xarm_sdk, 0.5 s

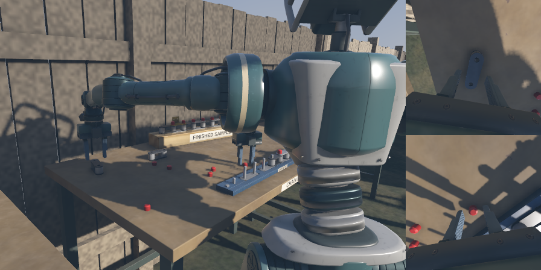R 492 85 24, 0 -1 -100, 25 -97 1, 40. L 431 661 61, -1 0 -100, 49 -87 0, 50. Base. Camera -619 335 417, 97 -6 -25, -6 -100 3
right.set_servo_cartesian([491.5, 84.8, 24.3, 179.6, 0.0, 14.3])
right.set_gripper_position(309)
left.set_servo_cartesian([430.6, 661.3, 60.8, 180.0, 0.5, 29.5])
left.set_gripper_position(389)
base.move(0.0, 0.0, 0.0)

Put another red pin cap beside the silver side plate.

right.set_servo_cartesian([491.3, 85.1, 13.9, 179.7, 0.0, 14.4])
right.set_gripper_position(0)
base.move(-0.1, 0.1, 0.0)
